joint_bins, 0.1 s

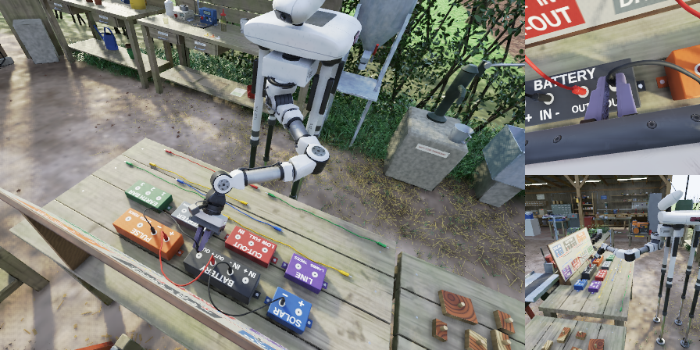R joints -51 83 89 97 -51 -64 -53, 917 20 122, 66 0 -75, -1 -100 0, 11. Torso joints 666. Base. Camera 1208 311 854, -67 -24 -71, -42 90 9

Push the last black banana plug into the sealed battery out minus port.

129 127 129 126 129 129 129 0 128 128 128 128
